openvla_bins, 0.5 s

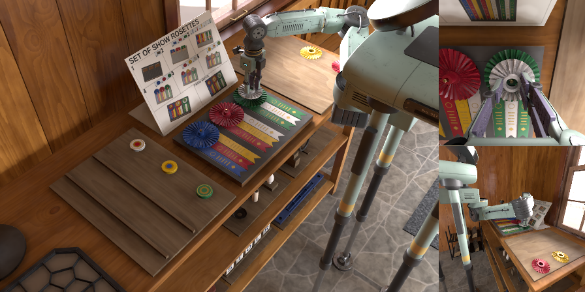R 117 -224 1671, 0 70 72, 65 -54 53, 33. Base. Camera 1132, 0 -69 -72

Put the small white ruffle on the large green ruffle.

128 131 131 128 128 128 61 128 128 128
